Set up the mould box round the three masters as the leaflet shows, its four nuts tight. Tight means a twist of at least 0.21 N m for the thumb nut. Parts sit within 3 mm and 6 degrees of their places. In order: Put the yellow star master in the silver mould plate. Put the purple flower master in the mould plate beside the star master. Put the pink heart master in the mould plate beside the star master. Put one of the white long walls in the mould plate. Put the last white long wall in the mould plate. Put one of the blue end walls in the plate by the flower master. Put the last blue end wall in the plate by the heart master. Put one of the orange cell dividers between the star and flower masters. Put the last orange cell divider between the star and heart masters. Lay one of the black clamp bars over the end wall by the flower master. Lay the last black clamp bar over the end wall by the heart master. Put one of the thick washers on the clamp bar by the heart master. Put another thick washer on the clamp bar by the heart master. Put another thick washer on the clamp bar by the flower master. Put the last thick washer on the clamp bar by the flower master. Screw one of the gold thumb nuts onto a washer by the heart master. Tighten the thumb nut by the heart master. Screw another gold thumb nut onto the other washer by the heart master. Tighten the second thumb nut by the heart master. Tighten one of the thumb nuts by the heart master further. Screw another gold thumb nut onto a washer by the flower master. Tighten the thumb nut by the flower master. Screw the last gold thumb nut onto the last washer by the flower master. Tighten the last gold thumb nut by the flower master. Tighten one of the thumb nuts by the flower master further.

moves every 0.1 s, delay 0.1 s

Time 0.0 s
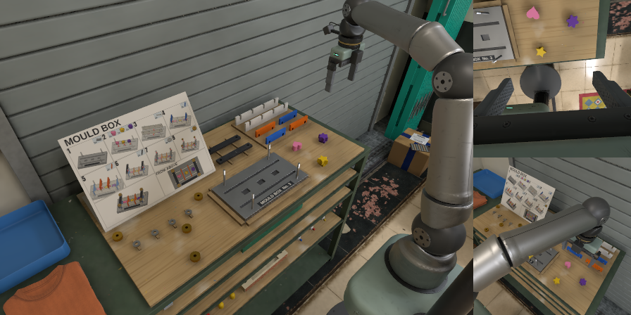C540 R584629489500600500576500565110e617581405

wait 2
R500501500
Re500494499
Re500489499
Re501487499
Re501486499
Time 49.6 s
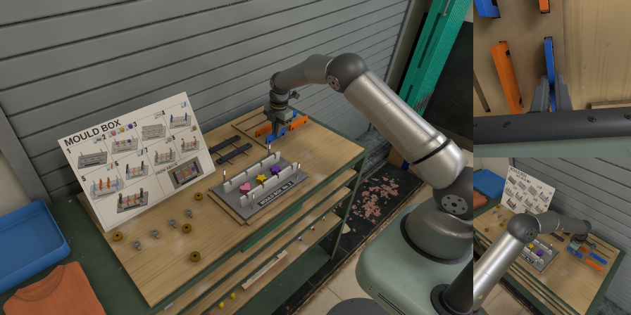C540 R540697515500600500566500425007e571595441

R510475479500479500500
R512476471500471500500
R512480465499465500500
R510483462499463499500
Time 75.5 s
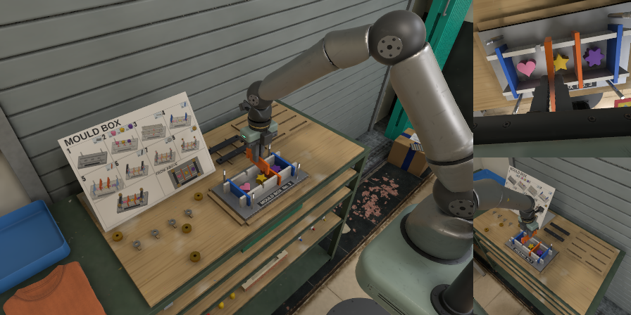C540 R517675446500600500579500561007e577561406

R496517493500496501500
R499509498
R500502500500500500500
R500500500
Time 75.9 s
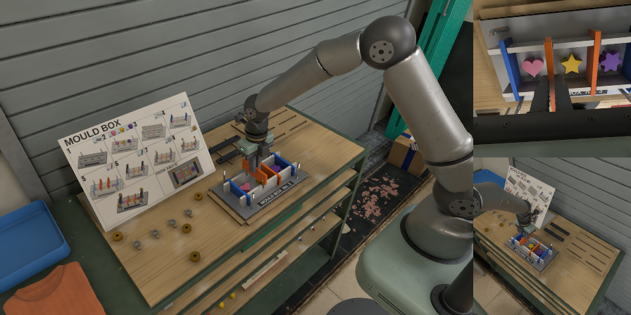C540 R515681443500600500575500566007e574564406

hold
hold
R500503500
R500507500
R500510500
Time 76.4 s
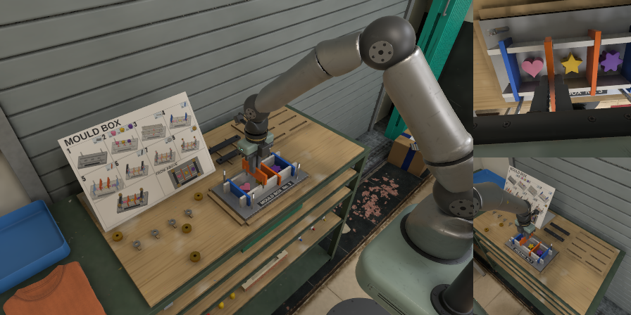C540 R515681443500600500575500566007e573564406

R501511500
R501511500
R500512500
R500513500
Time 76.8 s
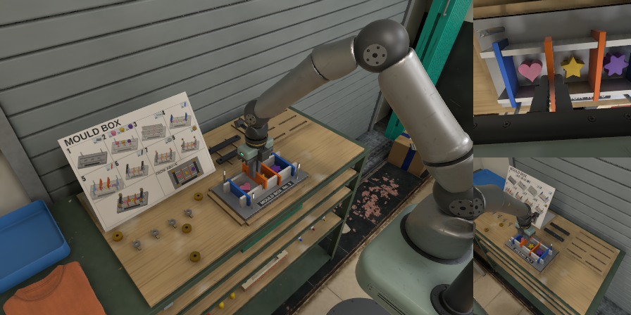C540 R515686443500600500575500566007e571567408

R500512500
R500511500
R500510500
R500507500
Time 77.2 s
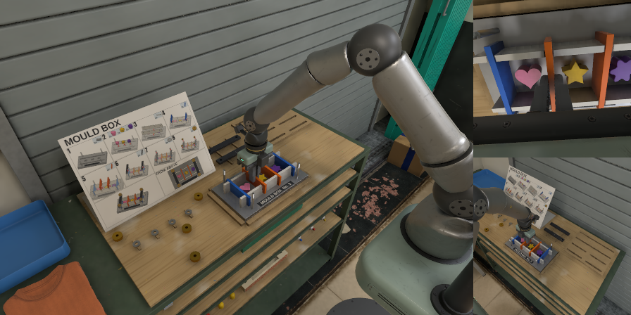C540 R515691443500600500575500566007e569568409

hold
hold
R500501500501500501511
hold
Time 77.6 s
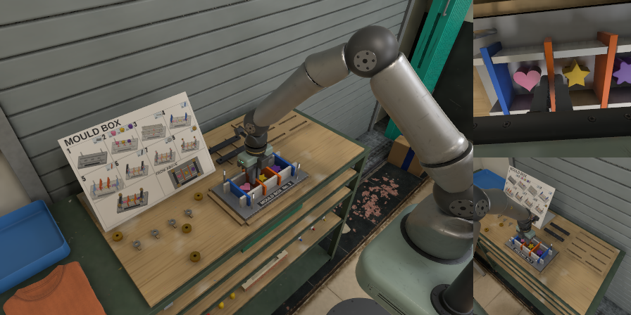C540 R515693443500600500575500566007e569569409

R500501500500500500500
hold
hold
hold
